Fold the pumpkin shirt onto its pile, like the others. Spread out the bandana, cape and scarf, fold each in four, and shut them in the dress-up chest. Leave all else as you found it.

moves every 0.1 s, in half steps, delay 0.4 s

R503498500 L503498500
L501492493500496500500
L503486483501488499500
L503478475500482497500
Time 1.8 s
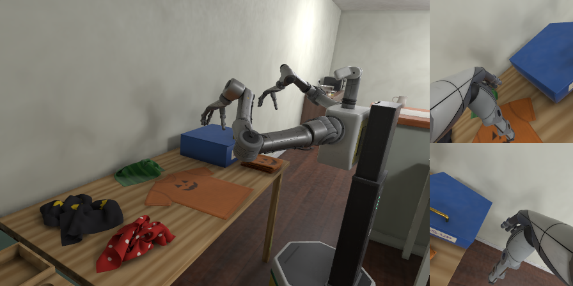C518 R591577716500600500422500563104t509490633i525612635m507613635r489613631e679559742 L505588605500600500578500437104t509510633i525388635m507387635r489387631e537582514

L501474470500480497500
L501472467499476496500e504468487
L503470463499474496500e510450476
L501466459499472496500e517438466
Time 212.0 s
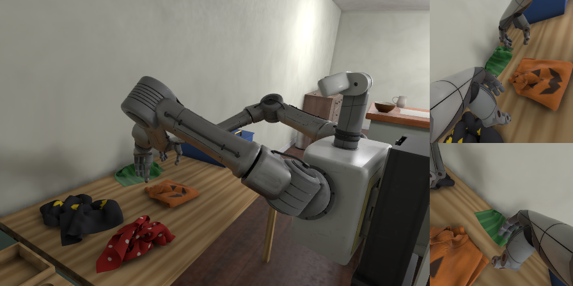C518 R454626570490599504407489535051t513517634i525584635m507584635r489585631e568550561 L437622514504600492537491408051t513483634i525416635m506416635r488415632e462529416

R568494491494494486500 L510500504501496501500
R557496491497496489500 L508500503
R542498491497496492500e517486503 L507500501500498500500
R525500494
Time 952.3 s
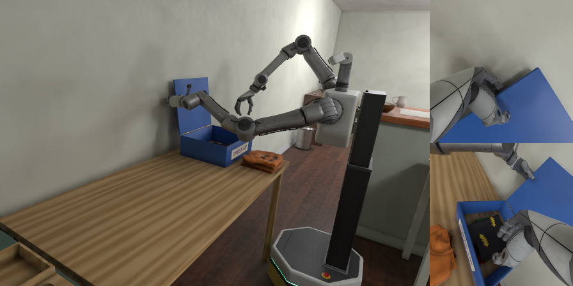C518 R551587693510599500401510488038t514524634i524578635m506578635r489578631e634478718 L446569684508508599598483494043t514479634i525419636m506419635r489419631e544586591

Lt501496500i500506500m500505500r500505500
Lt501497500i500506500m500504500r500505500
Lt500497500i500506500m500504500r500505500
Lt500497500i500506499m500504500r500505500
Lt501497500i500506499m500504500r500505500
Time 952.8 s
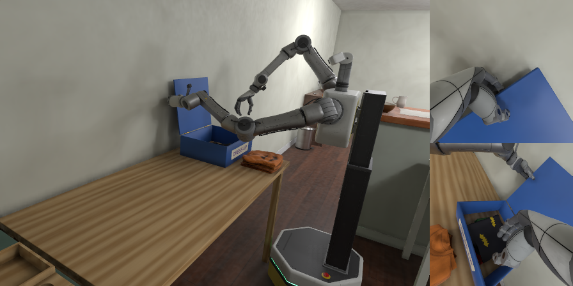C518 R551587693510599500401510488038t514524634i524578635m506578635r489578631e634478718 L446569684508508599598483494034t514474634i525425636m506423635r489424631e544586591

Lt501497500i500505500m500504500r500505500
Lt501496500m500505500r500505500
Li500504500m500505500r500505500
Lt501496500i500505500m500505500r500505500
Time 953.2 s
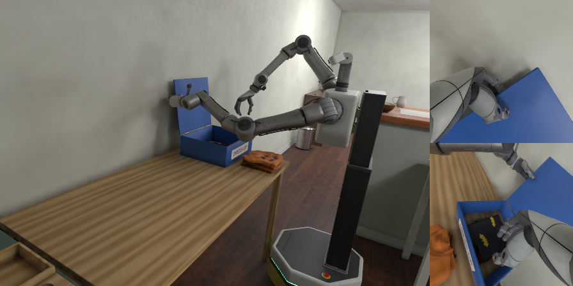C518 R551587693510599500401510488038t514524634i524578635m506578635r489578631e634478718 L446569684508508599598483494024t515471634i525432635m506428635r489430631e544586591

Lt501496500i500505500m500505500r500506500
Li499500500m500505500r500500499
Lt501496500i499499499m500505500r500499499
Lm500505500
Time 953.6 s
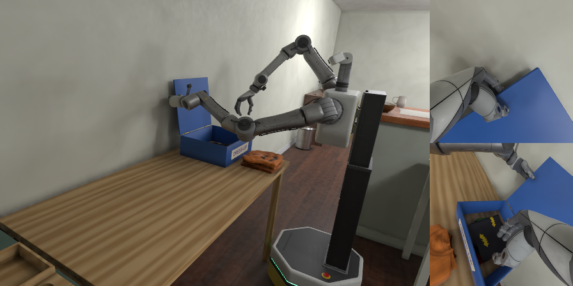C518 R551587693510599500401510488038t514524634i524578635m506578635r489578631e634478718 L446569684508508599598483494015t516467634i525437635m506434635r489436632e544586591

Lt500501500i500501500m500501500
Lt500495498i500504499m500502498r500501500
Lt501489496i499508498m500504497r500502499
Lt501484495i499509497m500506497
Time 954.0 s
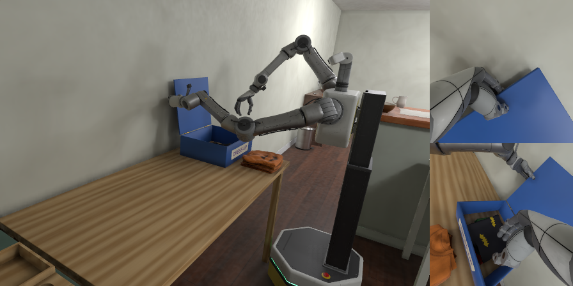C518 R551587693510599500401510488038t514524634i524578635m506578635r489578631e634478718 L446569684508508599598483494008t516463634i524438635m506439636r489436631e544586591

Lt501486495r500502499
Lt501486496i499509497
Lt501486496
Lt501486496
Lt501486495
Lt501486495
Lt501486495
Lt501486495
Lt501486495
Lt501486495
Lt501486495
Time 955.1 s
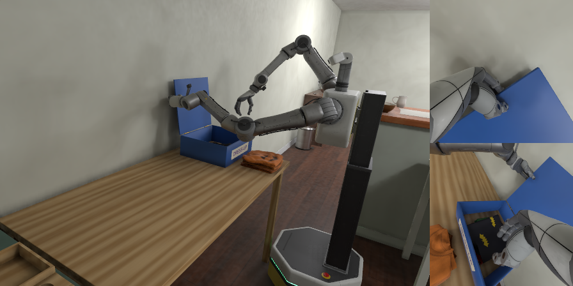C518 R551587693510599500401510488038t514524634i524578635m506578635r489578631e634478718 L446569684508508599598483493005t517460634i525440635m507439636r489436631e544586591

Lt501486495
Lt501486495
Lt501486495i498509496
Lt501486495
Lt501486495
Lt501487495
Lt500487495
Lt500487496
Lt500486496
R496492496500500503500 Lt500486496
R477480486499496510500 Lt500486495
R453460471497492523500 Lt500486495
R428436459499490535500 Lt500486495
R406408450500488548500 Lt500486495
R391380445502490558500e490504490 Lt500487495
R385354448506496565500e489506492 Lt500487495
